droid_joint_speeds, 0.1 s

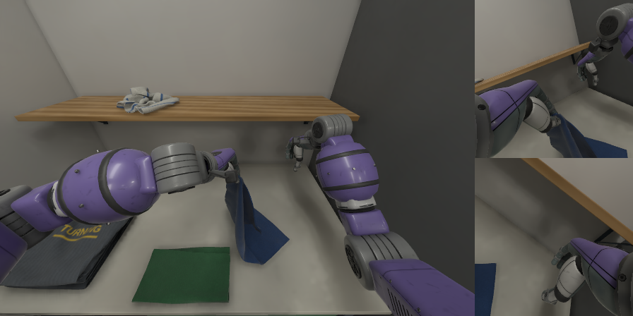R joints 52 16 -9 91 20 -91 7, 581 -209 1101, 7 2 -100, 99 8 7, 55, tips 15 12 125, 21 82 125, 4 82 126, -12 83 121. L joints 75 40 -69 130 32 -76 80, 435 2 1151, 23 -33 -91, -95 15 -29, 0, tips 15 -41 124, 16 -56 125, 4 -53 124, -12 -49 122. Torso joints 539. Base. Head 0 34. Camera 94 0 1452, 83 0 -56, 0 -100 0

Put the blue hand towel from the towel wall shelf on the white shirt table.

[-0.55, -0.06, 0.23, 0.68, -0.21, 0.06, 0.51, 0.42, 0.000, 0.000, 0.000, 0.000, 0.000, 0.000, 0.000, 0.000, 0.000, 0.000, 0.000, 0.000, 0.00, 0.01, 0.00, -0.02, 0.01, 0.02, -0.01, 1.00, 0.000, 0.000, 0.000, 0.000, 0.000, 0.000, 0.000, 0.000, 0.000, 0.000, 0.000, 0.000, 0.000, 0.000, 0.000, 0.00, 0.00, 0.00]
